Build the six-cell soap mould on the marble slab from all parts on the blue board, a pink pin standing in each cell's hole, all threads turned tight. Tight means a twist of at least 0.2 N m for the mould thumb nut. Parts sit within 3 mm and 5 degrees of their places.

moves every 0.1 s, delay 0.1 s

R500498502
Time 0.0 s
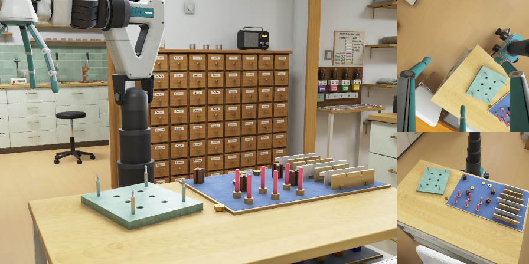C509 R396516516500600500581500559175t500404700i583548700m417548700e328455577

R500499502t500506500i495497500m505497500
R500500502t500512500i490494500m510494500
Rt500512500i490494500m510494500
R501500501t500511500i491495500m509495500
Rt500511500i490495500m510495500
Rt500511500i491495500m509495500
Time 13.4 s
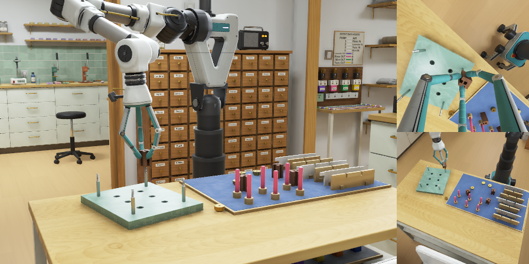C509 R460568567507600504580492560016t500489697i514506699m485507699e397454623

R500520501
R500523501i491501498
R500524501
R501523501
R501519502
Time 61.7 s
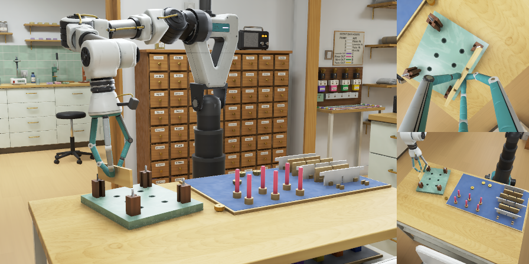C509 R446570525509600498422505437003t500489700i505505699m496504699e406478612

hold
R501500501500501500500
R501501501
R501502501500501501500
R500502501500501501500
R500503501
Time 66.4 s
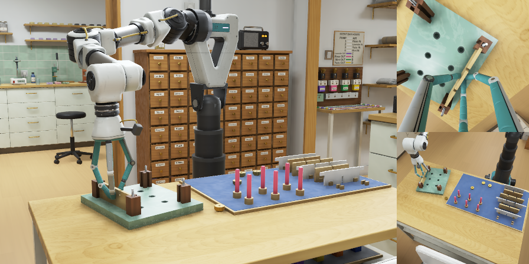C509 R446584525504600503422505438003t500489700i505504699m496504699e412488608

R500499502t500509497i492494497m508493496
R500498502t500503499i497498499m503498499
Rt500499500i501500500m499500500
Rt500499500i501501500m499501500
Rt500498500i502501500m498501500
R500496501t500498500i502501500m498501500
R500491501t500495500i506503500m493503500
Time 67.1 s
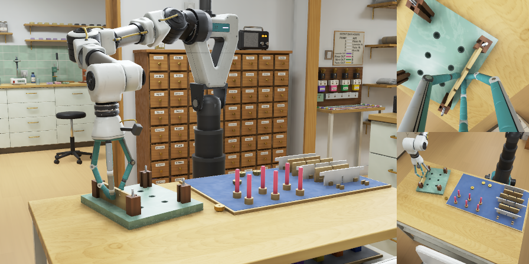C509 R446584525504600503422505438007t500487700i507506699m494506699e412488608

R501484501t500492500i509504500m489505500
R503476503t500495500i508503500m490504500
R507470505i505502500
R520471510m498500500
R535476516500499500500
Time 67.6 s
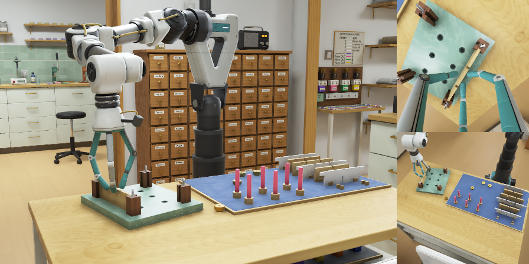C509 R447578525504600503422505438027t500480700i516510699m483511699e411485609

R552483523500493500500
R562488528500486500500
R569491532500480500500i501500501
R570493533500476500500
R571494532500477500500
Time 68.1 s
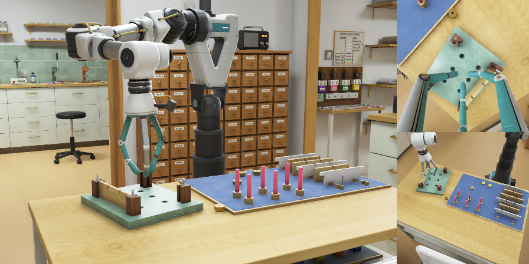C509 R468570535503600503431504428028t500480700i517510699m482510699e412486608

R570495532499480500500
R570495532499482500500e530522485
R570495532500483500500e535522484
R570495532500483500500e539523484
R570496532500483500500e544524484
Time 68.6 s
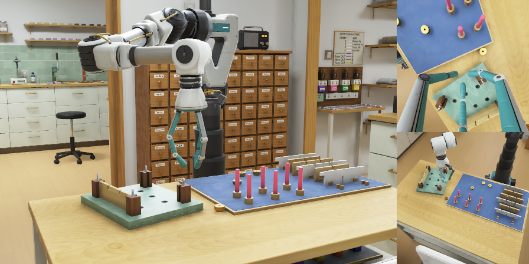C509 R499568548502600502456503410028t500480700i518511700m482510699e424496602

R570496533499483500500e546523485
R570495532499483500500e550521486
R570495532499483500500e553518487
R570495532500483500500
R570495532500483500500
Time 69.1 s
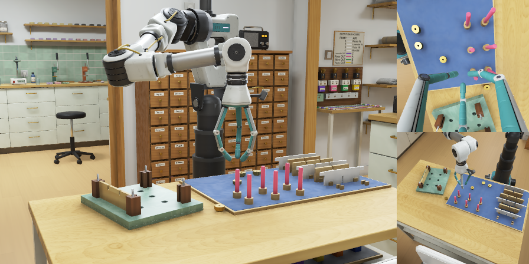C509 R530567562501600502481502402028t500480700i518510700m482510699e445506595

R570495532499483500500
R570495533499483500500e558499492
R570495532499483500500e558492492
R569495532499482500500e560492496
R570496532499480499500e562496502
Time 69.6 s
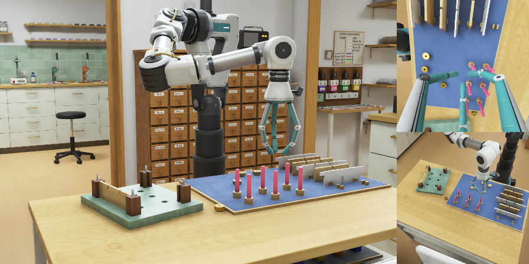C509 R560565575500600501507502400028t500480700i518510700m482510699e472508591

R570498532499475499500e563497506
R570500532499472499500e563495510
R568507532499478499500e562498515
R564513530e559501520
R550522524e545505520
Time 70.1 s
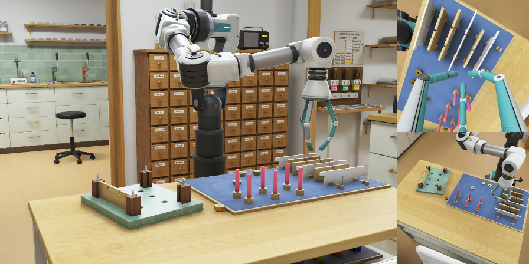C509 R591566589499600501541501409028t500480700i518510700m482510699e501506594

R534528517
R517527509
R506522504
R501512501
R500505501
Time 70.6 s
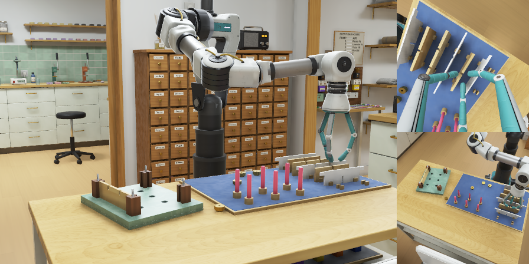C509 R606577595500600500544500410028t500480700i518510700m482510699e514509601

R500501501
hold
hold
hold
R500503502
R500508502
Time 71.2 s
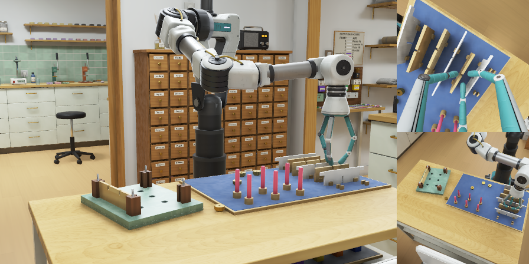C509 R606578595500600500544500410028t500480700i518510700m482510699e514510601

R500515502
R500519502
R500518502
R500514501
R500508501
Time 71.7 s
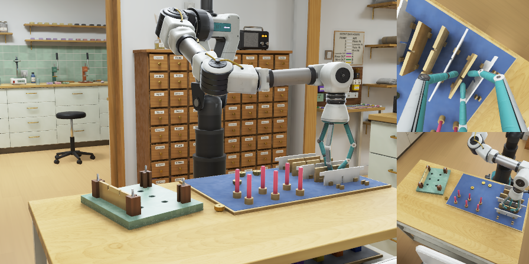C509 R606585595500600500544500410028t500480700i518510700m482510699e514513603

hold
hold
hold
Rt500504500i497498500m502498500
R500499501t500506500i495497500m504497500
Rt500506500i495497500
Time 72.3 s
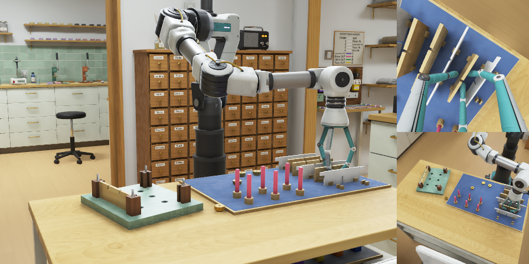C509 R606587595500600500544500410027t500481700i517510700m483510699e514514603

Rt500506500i495497500m504498500
Rt500506500i495497500m504498500
Rt500506500i495497500m504498500
Rt500501499i499499499m504498500
Rt500500499m505497500
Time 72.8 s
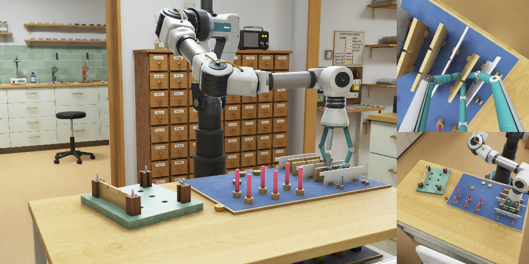C509 R606587595500600500544500410011t500489700i510507700m489507700e514514603

hold
Rm505496500
Rt500504499i496497499m503497498
Rt500509497i491495497m508494496
Rt500513495i487492495m511492494
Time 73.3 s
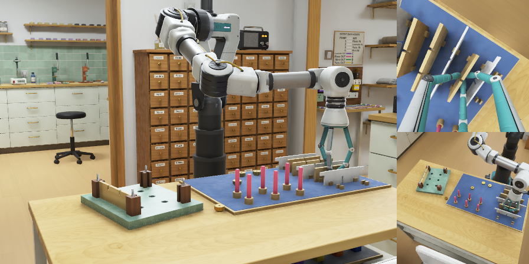C509 R606587595500600500544500410008t500488700i510506699m493505700e514514603

Ri491493496m509492495
R500498501t500512496i493492497m509491496
R500493501t500510497m509490496
R500487501m508490496
R501475501
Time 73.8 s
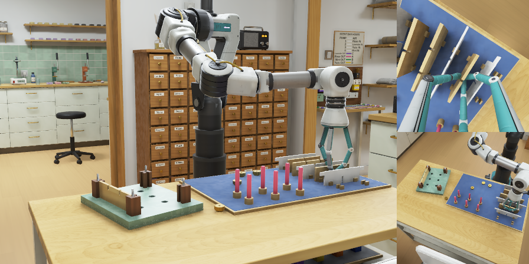C509 R606587595500600500544500410003t500490699i505505698m495505699e514513603

R500468502
R500467501t500511496i494492496
R500473502500500501500e502486493
R500483501i495491497m507490496e503490495
hold
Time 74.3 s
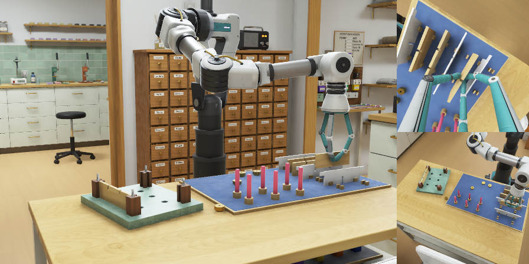C509 R606575595501600500544500410003t500489699i505504698m495504699e514509601

hold
hold
R494498500t500512496i495492497m506490496
R486497498500499500500
R471496494
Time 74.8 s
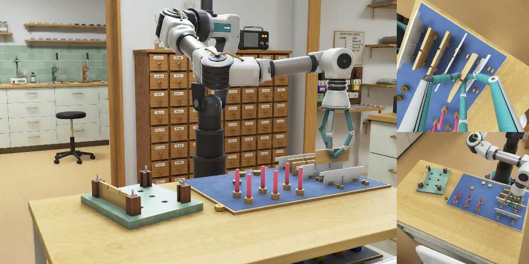C509 R605573595500600500544500410003t500489699i506504698m495504699e514508600

R457495490500498501500
R443495486500498501500i496492497m505489496
R433494484500497501500
R428493483500497501500e431496484
R427492482
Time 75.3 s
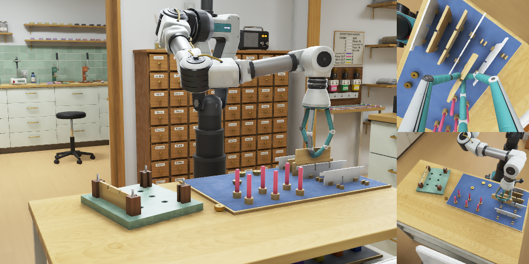C509 R586572590500600500547500412003t500489699i506504698m495503699e495510594

R427493482500498502500i497491497m505490496
R427493482500497502500
R427493483500497502500
R427492483500497502500
R427492482500497502500
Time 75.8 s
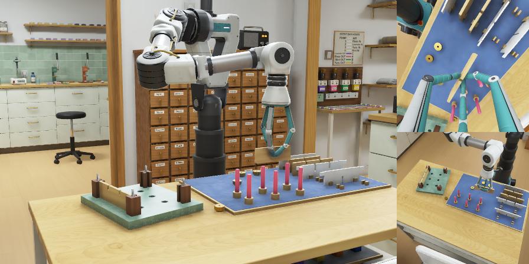C509 R554569582498600499550500414003t500488700i506503698m495503699e464506591

R427493482e432474510
R427493482500497502500
R427492483
R427492483500497502500
R427492483500497501500
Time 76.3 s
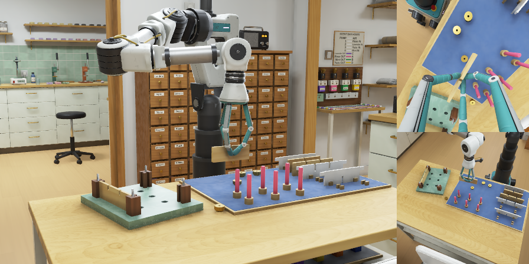C509 R521567573497600499554501416003t500488700i506503698m495503699e434495596

R427493483500497501500
R427492482500497501500
R427492482500497502500
R427492482500497502500t500513495i497492498m504490497
R427493482500496502500
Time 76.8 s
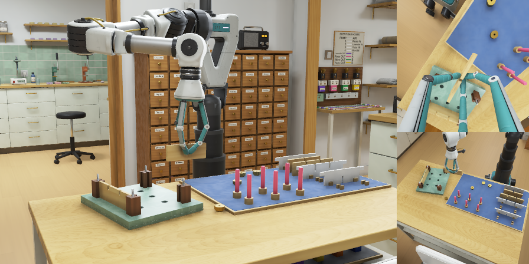C509 R488564565495600499558502418003t500488700i506503698m495503699e411480608

R428495483499496502500
R430497483
R435500484
R448506487
R463513492
